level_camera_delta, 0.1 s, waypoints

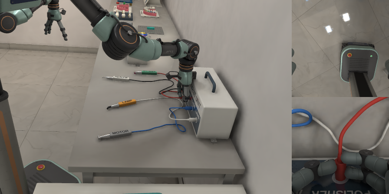R 215 605 980, 8 100 1, -10 0 100, 6, tips 0 -13 130, 12 9 130, -12 12 131. L -474 527 1459, 0 100 0, 84 0 -54, 126, tips 0 75 145, 12 -74 147, -12 -74 147. Base. Camera 655, 4 53 85, 100 -8 0

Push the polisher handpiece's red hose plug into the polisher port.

R499500500500501501494t500500497i500503498m500500497 L501500500500500500500 B499500500
